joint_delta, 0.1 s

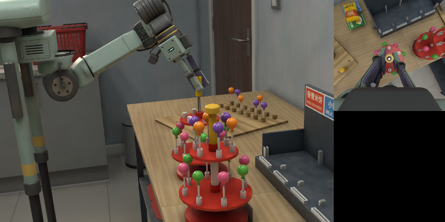R joints -12 112 68 106 92 96 108, 628 -361 271, 46 -20 -86, -42 -91 -1, 16. Torso joints 618. Base. Camera 358 -1520 544, 14 95 -28, 98 -17 -6

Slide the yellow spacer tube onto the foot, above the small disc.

R495482523527516484483493 B500500500
